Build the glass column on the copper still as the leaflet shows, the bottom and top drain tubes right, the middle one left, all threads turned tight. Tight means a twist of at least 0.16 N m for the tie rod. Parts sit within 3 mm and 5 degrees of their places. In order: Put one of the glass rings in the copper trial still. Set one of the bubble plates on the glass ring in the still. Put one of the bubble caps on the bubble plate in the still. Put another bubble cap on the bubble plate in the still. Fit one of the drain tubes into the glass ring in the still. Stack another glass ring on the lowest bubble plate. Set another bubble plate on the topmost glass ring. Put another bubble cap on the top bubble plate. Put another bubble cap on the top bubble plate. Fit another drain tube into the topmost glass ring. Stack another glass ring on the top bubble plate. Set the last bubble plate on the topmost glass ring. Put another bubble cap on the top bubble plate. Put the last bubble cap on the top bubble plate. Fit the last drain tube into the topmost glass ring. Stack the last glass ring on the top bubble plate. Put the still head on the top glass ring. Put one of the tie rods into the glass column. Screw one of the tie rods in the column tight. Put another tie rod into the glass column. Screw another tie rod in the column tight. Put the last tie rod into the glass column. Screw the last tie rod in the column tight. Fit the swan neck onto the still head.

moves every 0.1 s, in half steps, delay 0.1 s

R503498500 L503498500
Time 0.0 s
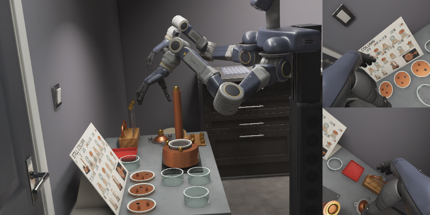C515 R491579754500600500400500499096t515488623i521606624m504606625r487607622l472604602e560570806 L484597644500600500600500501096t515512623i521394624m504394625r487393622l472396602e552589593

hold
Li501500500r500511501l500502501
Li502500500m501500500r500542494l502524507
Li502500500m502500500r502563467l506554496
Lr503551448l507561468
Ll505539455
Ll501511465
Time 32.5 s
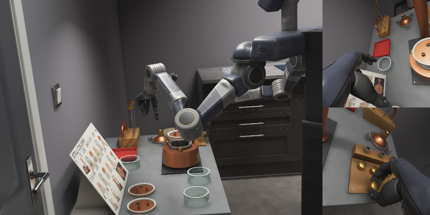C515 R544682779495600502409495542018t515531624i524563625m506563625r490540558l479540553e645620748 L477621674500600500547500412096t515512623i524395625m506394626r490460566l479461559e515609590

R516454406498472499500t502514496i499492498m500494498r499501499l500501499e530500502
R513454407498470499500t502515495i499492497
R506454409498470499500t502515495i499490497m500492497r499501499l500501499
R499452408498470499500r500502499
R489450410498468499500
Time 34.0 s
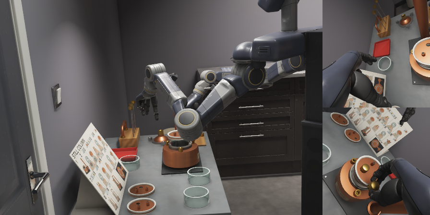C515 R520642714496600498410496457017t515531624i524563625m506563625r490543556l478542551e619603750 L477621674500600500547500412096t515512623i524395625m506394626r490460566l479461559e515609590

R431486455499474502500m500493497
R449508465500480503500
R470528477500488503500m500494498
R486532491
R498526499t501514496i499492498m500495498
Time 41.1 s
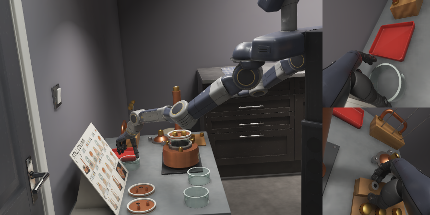C515 R515683778495600502407495537032t514524624i524570626m507570625r490540566l478539559e611611741 L444678712500600500575500433096t515512623i524395625m506394626r490460566l479461559e513612635

Rt501505499i499497499m500498499
Rt500501500i500497500m500498500
Rt500500499i500498500m500498500
Rt500508499i499493499m499493499r500500499l500500499
Rt501514496i499491497m499491497r500500497l501500497
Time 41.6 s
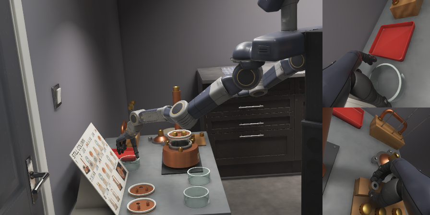C515 R515683778495600502407495537017t515530624i524562626m507563625r490540566l478539559e611611741 L444678712500600500575500433096t515512623i524395625m506394626r490460566l479461559e513612635

Rt501516495i499491497m499492496
R504496498m500493497r500500497
R504484498r500500497l501500498
R505472497l500500498
R507466495r500500497l500500498
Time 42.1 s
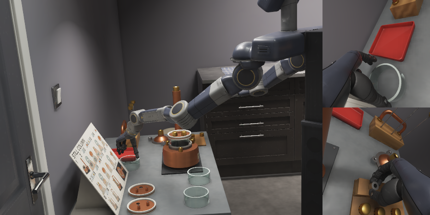C515 R515681778495600502407495537013t515533624i524560625m506560625r490540561l479539556e612610741 L444678712500600500575500433096t515512623i524395625m506394626r490460566l479461559e513612635

R511460491l500500498
R522456474498502499500r500501497l500501498e538494527
R536454454498504499500e558498530
R549452439500504500500e566508527
R558452428500504500500r500501498l500501498e565514518
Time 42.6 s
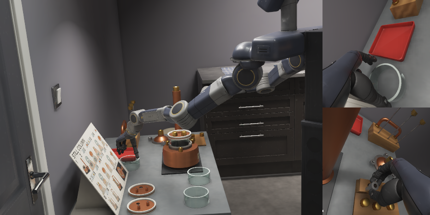C515 R520670771495600502408495539013t515533624i524560625m506560625r490541558l479540553e623610748 L444678712500600500575500433096t515512623i524395625m506394626r490460566l479461559e513612635

R557452423497506500500e556514511
R553450422498506499500e546512505
R543450418498504499500r499502499l500501500e526508501
R530446415498506499500e504502501
R510444414500506497500e474494499
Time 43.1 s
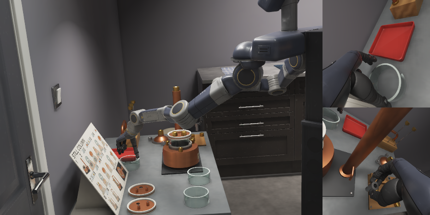C515 R534656750494600502410494544013t515533623i524560625m506560625r490543556l478542551e638613751 L444678712500600500575500433096t515512623i524395625m506394626r490460566l479461559e513612635

R488444414500506497500e449484496
R466444419498506499500e427474491
R451446425498506499500e414470485
R439452430500504500500e406466476
R433458433500504500500e406462468
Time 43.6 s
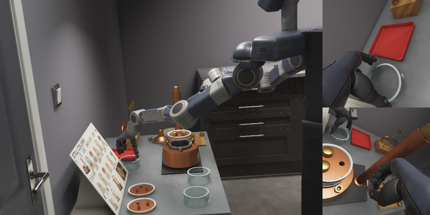C515 R526641728495600502413495549013t515533623i524560625m506560625r490543556l478542551e623609749 L444678712500600500575500433096t515512623i524395625m506394626r490460566l479461559e513612635

R432468438500506500500
R438484443
R455508457502502501500
R472530474
R489534488499502502500
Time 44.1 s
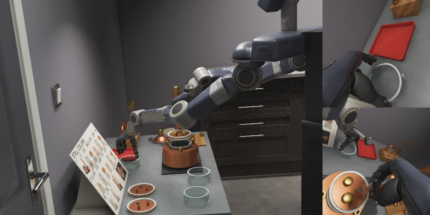C515 R509638713496600503415495552013t515533623i524560625m506560625r490543556l478542551e602602738 L444678712500600500575500433096t515512623i524395625m506394626r490460566l479461559e513612635

R500528497
R503514500
hold
hold
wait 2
R505500504
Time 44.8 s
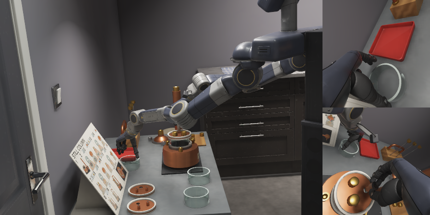C515 R508643712496600502415495553013t515533623i524560625m506560625r490543556l478542551e601604736 L444678712500600500575500433096t515512623i524395625m506394626r490460566l479461559e513612635

hold
hold
hold
R503506500e499496502
R503516500
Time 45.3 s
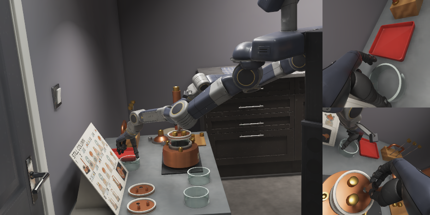C515 R508643713496600502415495553013t515533623i524560625m506560625r490543556l478542551e602605736 L444678712500600500575500433096t515512623i524395625m506394626r490460566l479461559e513612635

R503526500
R504530498
R504526498
R503520500
R503510500500500500500
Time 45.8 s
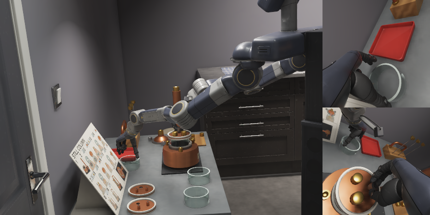C515 R508650712496600502415495553013t515533623i524560625m506560625r490543556l478542551e603607736 L444678712500600500575500433096t515512623i524395625m506394626r490460566l479461559e513612635

hold
hold
hold
Rt501508498i499496499m500497499 L504502498
Rt501500500i500499500m500499500 L503510497
Rt500498500i500501500m500501500 L504522495
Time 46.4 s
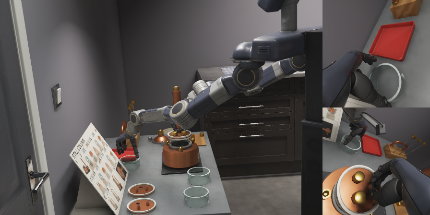C515 R508652712496600502415495553013t515533624i524560625m506561625r490543556l478542551e603608735 L444678712500600500575500433096t515512623i524395625m506394626r490460566l479461559e513612635

Rt500497500i500503500m500503500 L505526497
R503486500t500497500i500504500m500504500 L504522498
R506472502t500497500i500504500m500504500 L504514498t500496501i500505501m500504500
R521464510500496500500i500504500m500504500r500499502l500499501 L504506498t500489502i500511501m500512500
R540466518498492499500t500497500i499504500m500504500r500498506l501498505e528492532 Lt500493502i500504501m500503500r500500499
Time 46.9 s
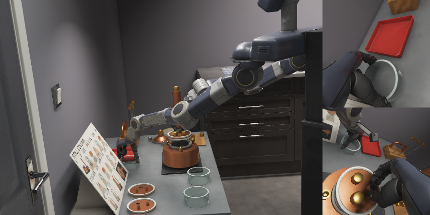C515 R509649713496600502415495553022t516528624i525564625m506565625r490543556l478542551e603607736 L444685712500600500575500433096t515511623i524396625m506395626r490460566l479461559e515613638

R566478530500488497500t500494500i499507500m500506500r500499504l500499503e555502546 Lt501481504i499508502m500505501r500500497l500499498
R587494542501484498500r500497504l501498505e583518551 Lt501467504i499513503m500511501l501500497
R596508544498480499500r500498504l500500503e602528546 Lt501465504i499516504m500514501r500500497l501499497
R596516547498480499500i500501500l500500502e610526537 Lt501463503i498520503m500518500r500500497l501499497
R596522547500480497500l500500502e613524527 Lt502464503i498521503r500500497
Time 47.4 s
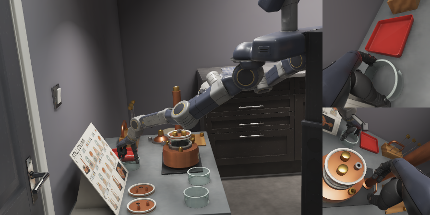C515 R525644720496600502410496543034t515523624i524572625m506572625r490540561l478540556e621610748 L444685712500600500575500433095t515508624i524397625m506399626r490460563l479461557e515613638

R598524545500480497500r500500502l501499502e616520517 Lr500500497l500500498
R598524545500482497500e619514508 Lr500500497l500500498
R596522544500482497500r500501501e617506501
R596522544500482497500r500501501e616498493 Li498518503r500499497l500499498
R596524547500480497500 L504498498
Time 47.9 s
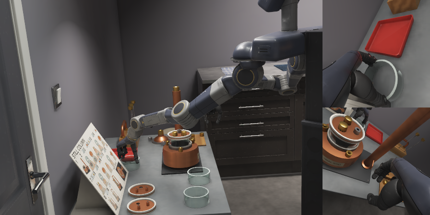C515 R551651733497600501403497526036t515522624i524572625m506572625r490539565l479539559e655615752 L444685712500600500575500433094t514508624i524399625m506400626r490460559l479460553e515613638

R596524547498480496500 L504490498
R596524547498482496500 L503474500r499499499l500499499
R596526544498482499500 L504448498
R595530543500482500500e581472469 L511426496
R584534540501482498500 L522412495500504500500i499519503r500498499e482490459
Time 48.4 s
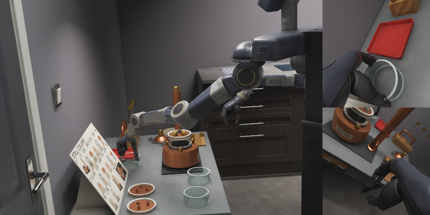C515 R581658748499600500400499506036t515522624i524572625m506572625r490540566l479539559e685611745 L445679712500600500575500433094t515508624i524398625m506400626r490458556l478458551e514613635

R571536534500486497500 L535406496500506500500e482486459
R544532522498492499500 L546410495500508500500
R519526508500496500500 L556416492500510500500
R507514501 L567424491498510499500
L575432492500512497500
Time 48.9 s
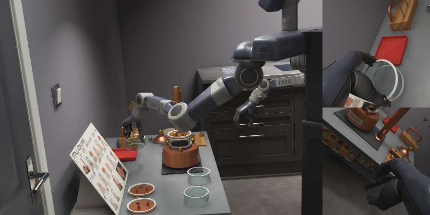C515 R596667755499600500400499495036t515522624i524572625m506572625r490540566l479539559e697608738 L455655711499600500570501429094t515508624i524398625m506400626r490457556l478458551e511612622

L583440491500514497500
L589446491498514499500e499500476
L591452491498514499500e498498480
L591454491500514497500e502500486
L594458490500516497500e502502491
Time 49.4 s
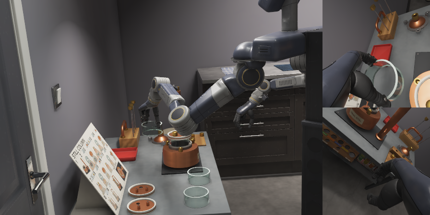C515 R596668756499600500400499495036t515522624i524572625m506572625r490540566l479539559e697608738 L478639708499600500562501421094t515508624i524398625m506400626r490457556l478458551e511613615

L594464490500516500500e501502496
L591476491500514500500e503504497
L586488491500514497500
L566508493500512497500
L542526496498508499500
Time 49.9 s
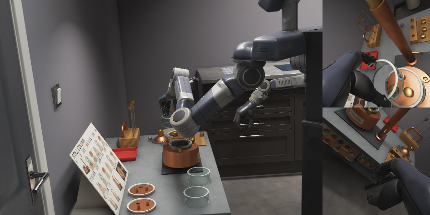C515 R596668756499600500400499495036t515522624i524572625m506572625r490540566l479539559e697608738 L501632706499600501551501414094t515508624i524398625m506400626r490457556l478458551e512615612

L520530498
L507526498
hold
L501502498
hold
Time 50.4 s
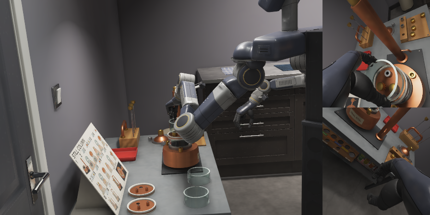C515 R596668756499600500400499495036t515522624i524572625m506572625r490540566l479539559e696608738 L508638706500600500547500412094t515508624i524398625m506400626r490457556l478458551e516619611

hold
hold
R500500497 L500498497
R498500496 L498500496
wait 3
L498504499
